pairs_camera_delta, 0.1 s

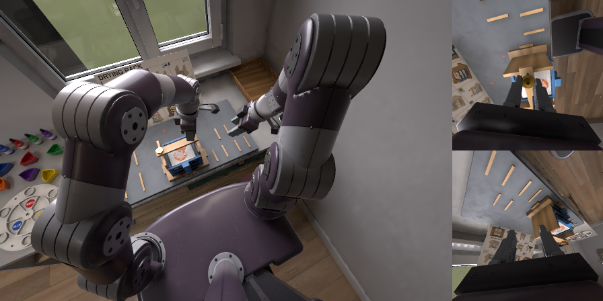R 29 -88 674, -55 26 80, -25 86 -45, 48. L -137 -62 681, -12 48 87, 6 88 -47, 25. Base. Camera 781, 0 -47 -88

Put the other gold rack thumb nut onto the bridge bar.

R: position x=-1 y=+0 z=+0 rotation rx=+0.1 ry=+0.0 rz=+0.0 | L: position x=-1 y=+0 z=+2 rotation rx=-0.1 ry=+0.3 rz=-0.1 grip=-3 | base forward=+0 left=+0 turn_left=+0.0
